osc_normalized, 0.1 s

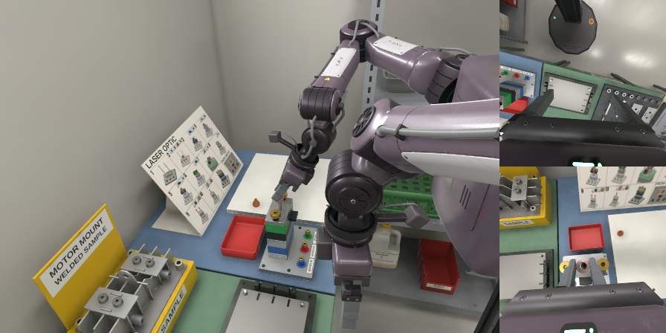R 453 -228 206, 49 -9 -87, -17 -99 0, 25. L 323 131 303, 0 0 -100, 0 100 0, 110. Base. Camera 387 491 782, 15 -82 -56, -99 -12 -9

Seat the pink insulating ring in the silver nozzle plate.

[0.003, -0.002, -0.009, 0.000, 0.000, 0.000, 0.99, 0.000, 0.000, 0.000, 0.000, 0.000, 0.000, -1.00, 0.000, 0.000, 0.000]
